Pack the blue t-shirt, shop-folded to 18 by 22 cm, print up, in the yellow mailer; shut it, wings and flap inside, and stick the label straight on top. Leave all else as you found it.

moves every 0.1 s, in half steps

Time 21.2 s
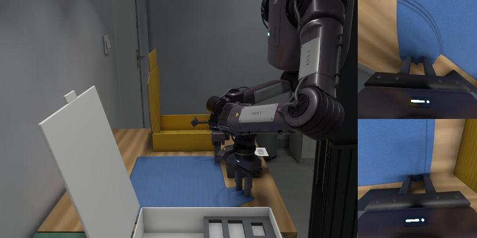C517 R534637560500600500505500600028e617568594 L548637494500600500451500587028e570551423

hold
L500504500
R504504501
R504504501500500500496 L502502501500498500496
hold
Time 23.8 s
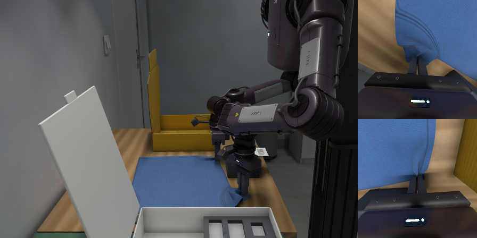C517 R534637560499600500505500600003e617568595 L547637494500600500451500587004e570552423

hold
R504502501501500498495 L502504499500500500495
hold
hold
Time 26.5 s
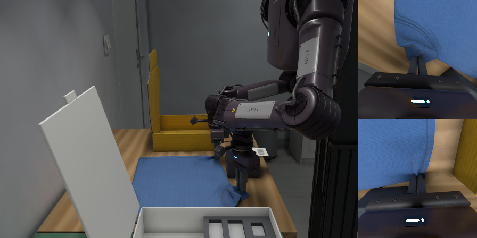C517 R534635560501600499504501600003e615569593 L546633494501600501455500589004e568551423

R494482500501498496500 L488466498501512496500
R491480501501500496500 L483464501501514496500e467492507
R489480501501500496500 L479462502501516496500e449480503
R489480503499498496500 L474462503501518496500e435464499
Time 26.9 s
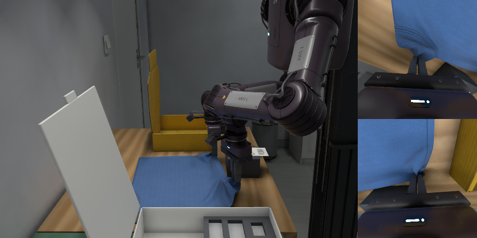C517 R531631560504600500504500600003e613570587 L541625494504600502465500594004e561549424

R489480503 L475464501502516494500e431454500
R487482500501500496500 L473468500500516494500e437454502
R487482502501500496500 L471470499500516494500e444458504
R485484502499498496500 L468470503501516496500e452460506
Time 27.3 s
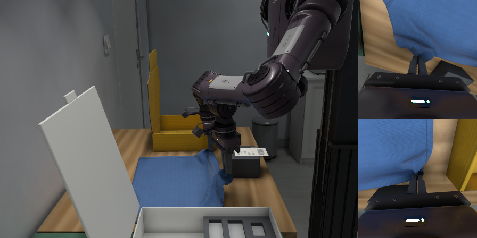C517 R528627560507600499503501600003e610570581 L534618494508600501477500597004e548539424

R485486502 L468474503501518496500e458464508
R483488501501500496500 L466478502502518494500e461466511
R485490502499500496500 L464480502500516494500e465470512
R483490501499498496500 L462484501499516496500e466472517
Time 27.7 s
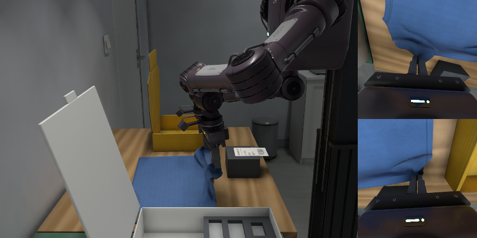C517 R524625560511599499503501600003e606571576 L526613494513599501490500599004e539531426

R483492501 L464488502499518496500e466470517
R480494502501500498500 L461490503499518496500e468472517
R482494503499500496500 L460492502499516496500e469472520
R482496503499498496500 L461496503499516496500e468470524
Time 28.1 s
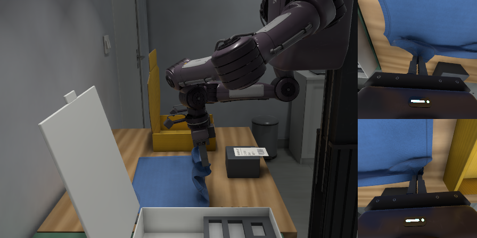C517 R519623560514599499502501600003e600571573 L517612494516599499503501600004e532525430

R483500501501498496500 L462500501499518496500e469470526
R482500503501498496500 L462502501499518496500e470472529
R482502503 L463506503499516496500e472474531
R483504501499500498500 L464510502499516496500e473476534
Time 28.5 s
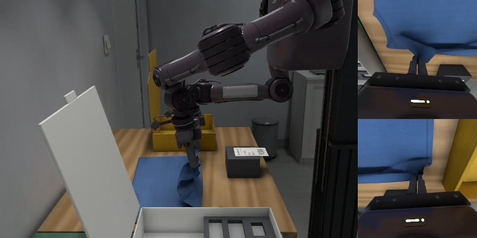C517 R515624560516599499501500600003e595571573 L508613495520598496516501599004e525518436

R483504501499500496500 L464512502499516496500e474478538
R485506502 L466516502499516498500e475480540
R485508502501498496500 L466518500499518498500e476484545
R487510502501498496500 L468520501499518496500e476486551
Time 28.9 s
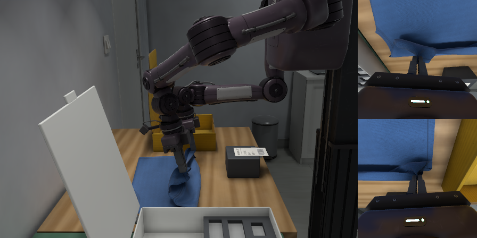C517 R511626560520598500501500600003e589571572 L500617495523597493529500596004e520514444

R487510500499498496500 L470524501499516496500e480488552
R487510500 L475526501497516497500e483492555
R489512501501500498500 L477526501497516497500e487502555
R491512501501500496500 L479526500499514498500e492512548
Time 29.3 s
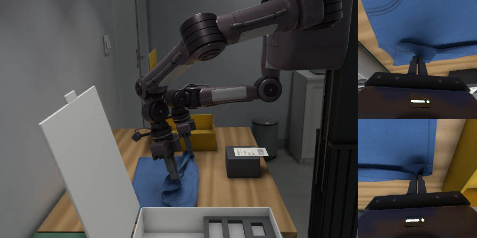C517 R508629560522597500500500600003e584571573 L494623495525596489540500592004e516513456

R493512502 L484526499499514498500
R494512500499498498500 L485526500499514498500
R496512501 L489524501499512498500
R496510501501500498500 L492522500496510499500
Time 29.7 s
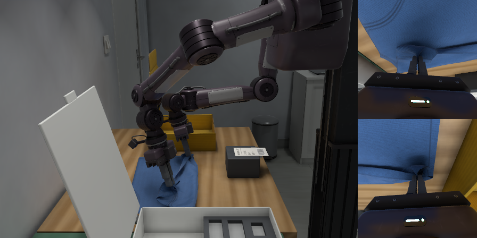C517 R506631560524597499500501600003e581571573 L490629495526595485549500587004e515516464

R498508501501500498500 L494520500498508499500
R499506502 L498516499498506499500
R500506500 L501512498498506499500
L500504500
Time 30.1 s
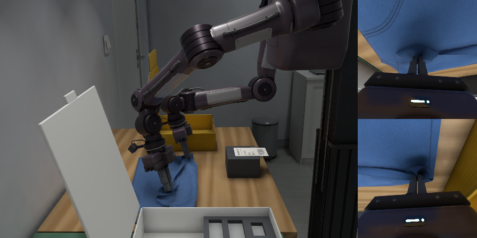C517 R506633560525597499500501600003e579570574 L489633495526595483552501585004e516519470

hold
hold
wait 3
L505498497
hold
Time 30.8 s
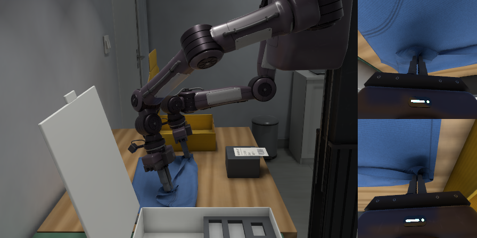C517 R505633560525597499500501600003e579570574 L489633495526595483552501585004e516519470

hold
hold
R504496501 L504492499500498500500
R506494502 L508486500502494501500
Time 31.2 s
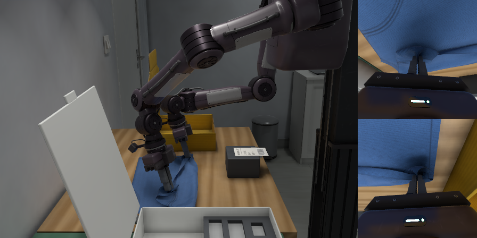C517 R506633560525597499500501600003e579570574 L490632495526595484551501586004e516519469

R508490500 L513480500501492502500
R511488499501500502500 L518476497501488502500
R513488500501500504500 L523472499503486503500
R514488502501500504500 L527470500503484505500
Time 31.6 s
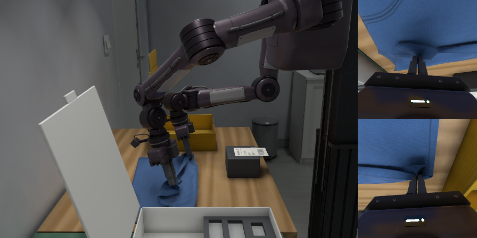C517 R508630560523597500500500600003e582571574 L493627495525596488543500590004e516516461

R516486501501500504500 L532468499503482505500
R519486500501500504500 L536470498503480505500
R521488500499502504500 L540474500503480505500
R521490500498502506500 L544476501501480504500
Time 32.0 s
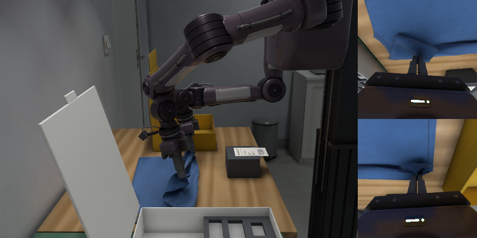C517 R511628560520598499501501600003e588571573 L501621494522597493528500596004e518513448

R523492501500500506500 L546478501501480504500
R523494501501500504500 L547482502501482504500
R525494501501500504500 L550486501500482506500
R525496501501500504500 L551490499500480506500
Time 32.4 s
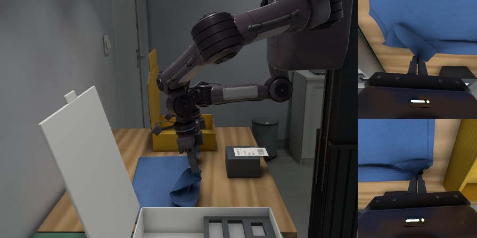C517 R516627560516599500501500600003e595572574 L512617494518598496514501599004e522512439

R525498499499502504500 L552494499503480505500
R525500499499502504500 L554496502501480504500
R527502502501500504500 L552500499500480506500
R529504502501500504500 L552504499500480506500
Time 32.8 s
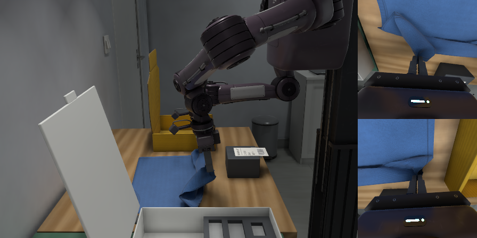C517 R522627560512599500502500600003e601571576 L523617494514599500499500600004e527514431

R527504502500502506500 L554508502501480504500e513508483
R525506499 L554510502499480504500
R525508501499500504500 L552514501498480506500e519526485
R525510501499500504500 L549518503500480506500e546562474
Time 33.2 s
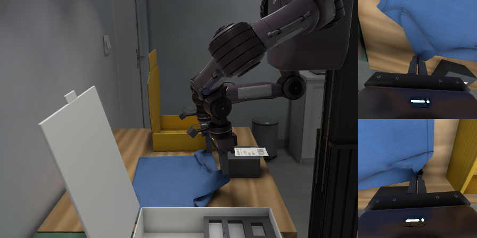C517 R527628560509600499503501600003e608571579 L534620495510599501484500599004e530518428

R523510501500500506500 L547520502500482506500e574594470
R523510499 L545524497498482506500e589600475
R523514501501502504500 L540528498498480506500e588586485
R518516501500502506500 L539530497498480506500e578566492
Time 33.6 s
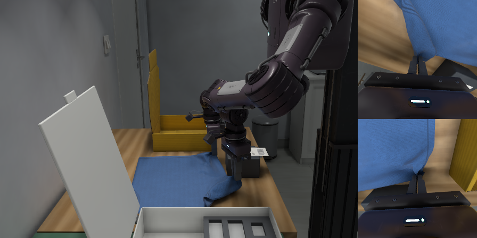C517 R532631560505600500504500600003e613570585 L543625494506600502469500595004e548538422

R516516503 L536530498496482505500e558542495
R515514500499500504500 L533530502496482505500e540526498
R512514502501500504500 L527530502498482506500
R512514502501500504500 L523530501499484504500
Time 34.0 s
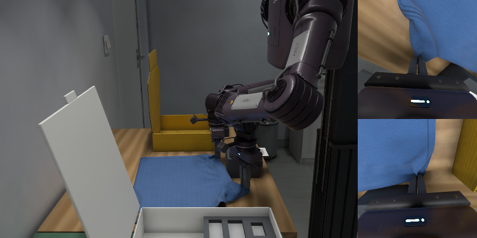C517 R535635560502600500504500600003e615568592 L550632494502600500457500590004e558545421

R510514501 L519526500499488504500
R508512500499502502500 L515522500499490502500e520510498
R506508502 L511518499499492502500e521512500
R506506502501500502510 L508514500499494502510e516510501
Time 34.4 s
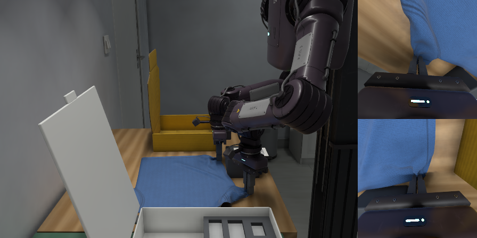C517 R536637560500600499505501600003e616568595 L552637494500600500451500587004e563547421

R504502501501500502509 L504506499499498502508e510506501
R501502502500500500500 Le504502501
hold
hold
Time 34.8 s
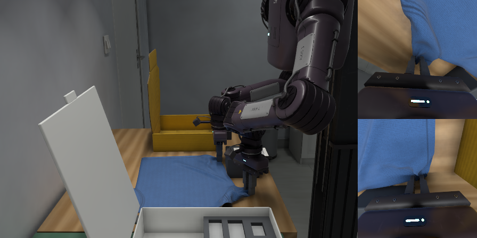C517 R536637560500600500505500600012e616568596 L552637494499600500450500587012e564547421

hold
R502502501500500500510 L504504499498500499510
hold
hold
hold
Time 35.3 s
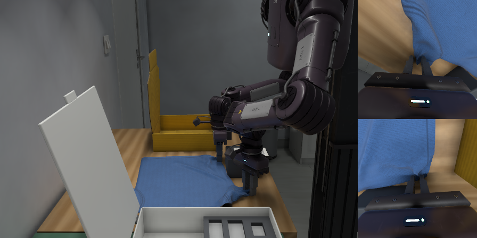C517 R536637560499600500505500600017e616568597 L552637494499600499450500587022e564547421

hold
R501502502
R501502502500500500509 L501504502501500498509
hold
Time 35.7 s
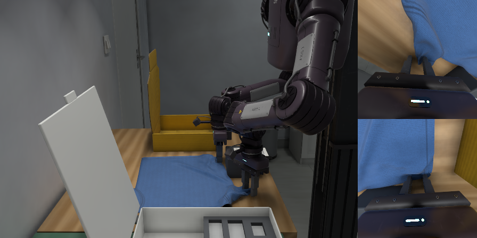C517 R536637560499600500505500600031e616568597 L553637494500600500450500587031e564547421

R501502502498500499509 L500504500500500500510
hold
R502502501500500500505 L501504502498500499504
R502502501
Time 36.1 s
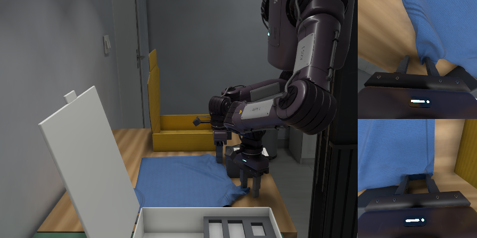C517 R536637560499600500505500600044e616568597 L552637494500600500450500587044e564547421

hold
hold
L502504501
R502496501 L502500501
R501490502 L502492501e508504502
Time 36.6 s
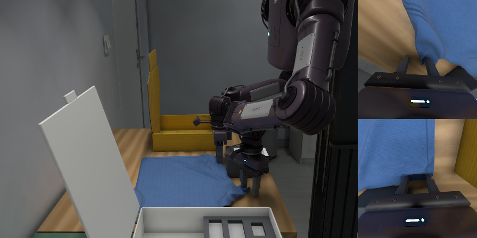C517 R536637560499600500505500600044e616568596 L552637494500600500450500587044e564547421

R502482501 L501484502e511508504
R502476499 L501476502e510506503
R502474501 L503474503e522514505
R501476502 L501476502e535522509
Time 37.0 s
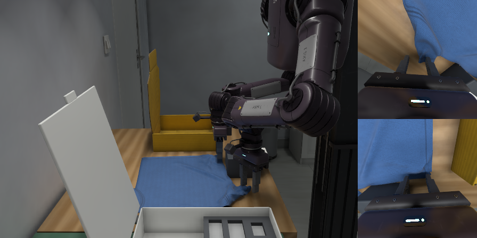C517 R536632560499600499505501600044e618567594 L552632494500600500450500587044e568549421

R503486503 L502486501e527516506
Le510506503
L500500500
R500500500
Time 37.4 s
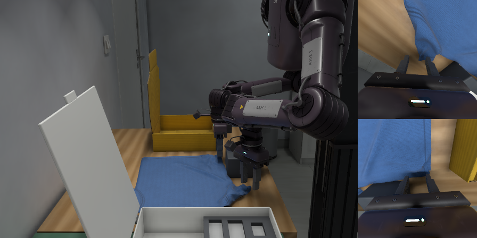C517 R536631560499600499505501600044e618567593 L552631494500600499450500587044e571551422

hold
hold
hold
R502500499 L501500502
hold
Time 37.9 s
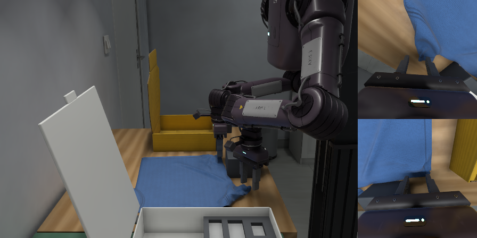C517 R536631560499600500505501600044e618567593 L552631494500600499450500587044e571551422

hold
hold
R502500501500506500500 L501498502500506500500
R500500500500512500500 L501498502500514500500
R499500502500520500500 L501500502500522500500
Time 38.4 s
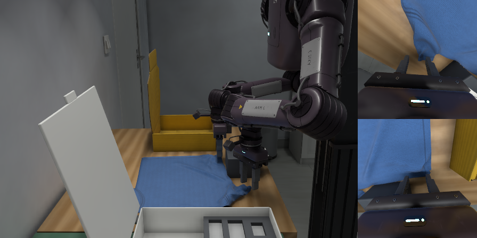C517 R536631560500600500509500600044e618567593 L552631494500600499455500589044e571551423

R501500502500526500497 L499500504500528500497
R501500502500530500500 L499500504500532500500
R499498502500532500500 L499500504500534500500
R499498502500534500500 L499500504500534500500
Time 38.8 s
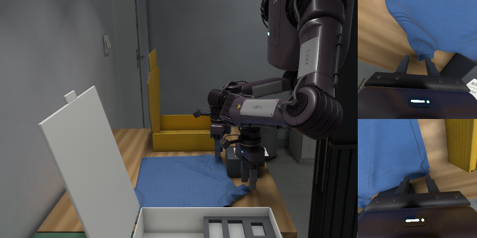C517 R536631560500600500531500595044e618567593 L552631495500600499477500597043e569551423

R502500501500534500500 L499500504500534500500
R501500502500532500500 L496498505500536500500
R499500502500532500500 L498498506500536500500
R499500502500534500500 L499500504500534500500
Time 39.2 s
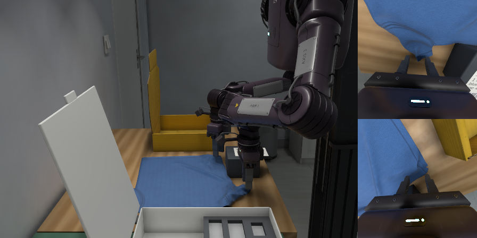C517 R535631560500600500554500584041e619567594 L551631496500600500504500600041e566551424

R499500502500534500500 L497500503500534500500
R500500500500532500497 L499500502500536500497
R500500500500532500500 L499500504500536500500
R499500502500534500500 L499500504500534500500
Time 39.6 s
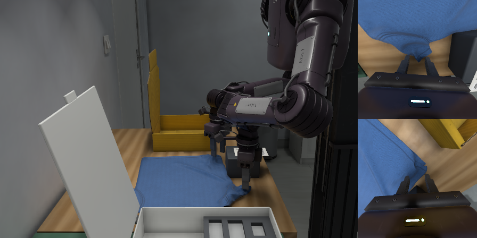C517 R535631560500600500574500567041e618567594 L550631497500600500531500595041e564550424

R499500502500534500496 L499500504500534500500
R499500502499534502500 L499500504500536500500
R501502502499532502500 L499500504500536500500
R502502501500532500500 L499502504500534500500
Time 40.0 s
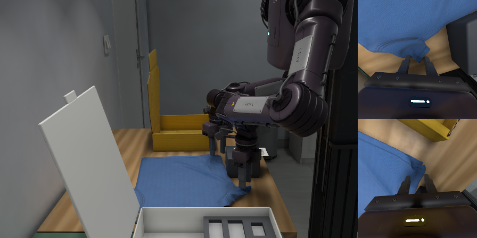C517 R534631560500600499589501545037e618567594 L549631497500600500556500583038e562549424

R500500500500534500500 L498502506500534500500e482496505
R499500502500534500500 L498500506500534500500
R499502502500532500500 L499500504500534500497
R500504500500526500500 L499504502500532500497
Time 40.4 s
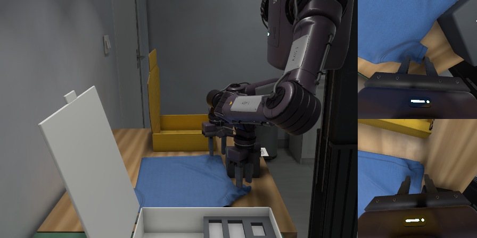C517 R534632561500600500598500521037e618567594 L549632498500600500576500565038e559549425

R500506500500522500500 L499506504499526502500
R500510500500520500500 L499510504500522500497
R500512500500516500500 L499514504500518500500
R499514502500512500500 L499514502500516500500
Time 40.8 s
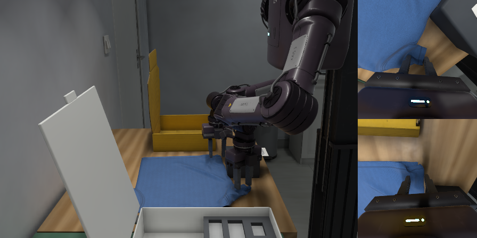C517 R534634560500600500600500506037e617568594 L548634499500600500586500550035e558549426

R499512502500510500500 L499512502500514500500
R500508500499508502500 L502508501500510500500
R500506500499506502500 L502506501500506500500
hold
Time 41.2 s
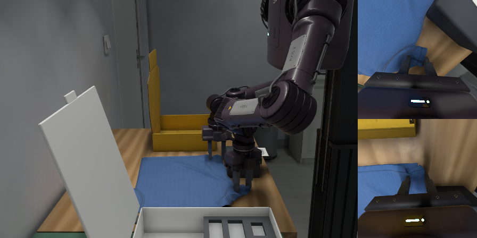C517 R534636560500600499600500499037e617568593 L548636499500600500590500543035e557549426

R502500501
R502498501500500500497
hold
hold
R502500501500500500508
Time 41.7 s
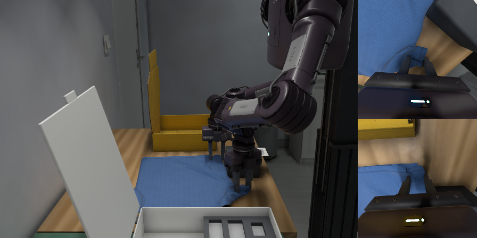C517 R534636560500600500600500499034e617568593 L548637499500600500590500543035e557549426

hold
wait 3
R502500501 L502502501
R502502501
R502504501 L501504502
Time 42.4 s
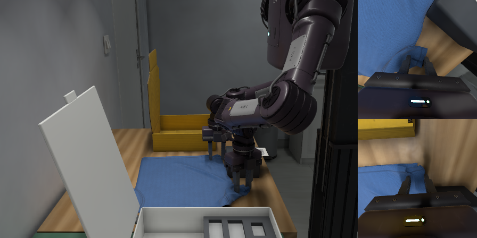C517 R534637560500600500600500499035e617568593 L548637499500600500590500543035e557549426

L501504502
R500502500
R500504500
L502504501
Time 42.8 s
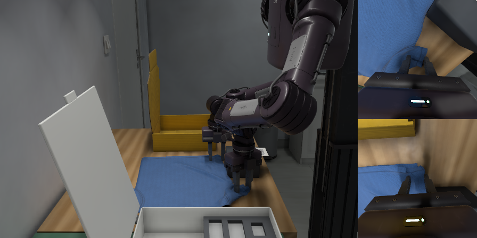C517 R533637560500600500600500499035e617568592 L548637499500600499590500543035e557549426

R502502501500500500495 L502504501500500500495
hold
R499504502500500500490 L500504500500500500490
R498504501 L498504499500500500490
R498504501500500500497 L496504499
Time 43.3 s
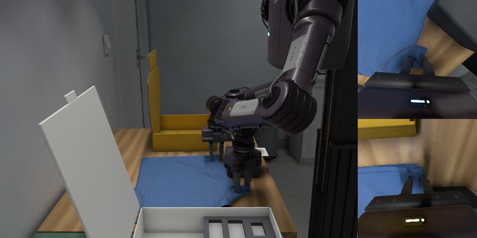C517 R533637560499600500600501499025e616568592 L547637499499600499590501543026e557549426

L500502500502500499497
R499502502501500498497 L498502499502500499492
R498504501 L496504499500500500500
R498504501500500500495
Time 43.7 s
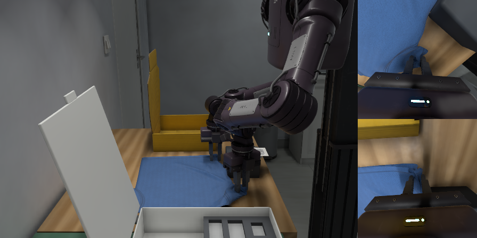C517 R532637560500600500600500499019e615568592 L546637498499600499590501543018e557548426

L500504500500500500497
R499504502500500500497 L498504499500500500492
R498504501 L499502498
R498504501500500500497 L499504498501500498497
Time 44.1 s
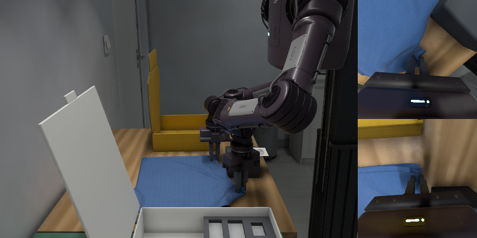C517 R531637560499600500600501499011e615569592 L546637498499600499590501543010e557548426

R498504501 L496504499
R498504501501500498497 L497502497500500500497
R498502501 L497504497
R498502501 L497504497
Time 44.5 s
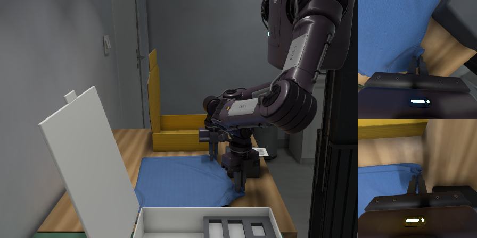C517 R530637560500600500600500499004e614569591 L545637498500600500590500543006e557548426

R498504501 L497504497
R498504501 L496504499
R499504502499500502490
hold
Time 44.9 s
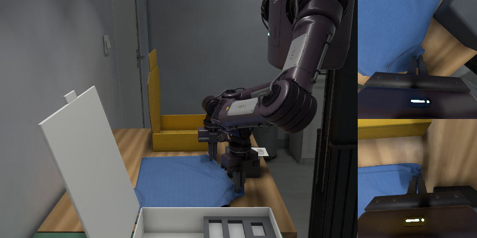C517 R530637560500600500600500499004e614569591 L545637498500600500590500543006e557548426

hold
hold
hold
R502502501501498496500 L498498499500502500500
R500498500500498494500 L494490498501506498500
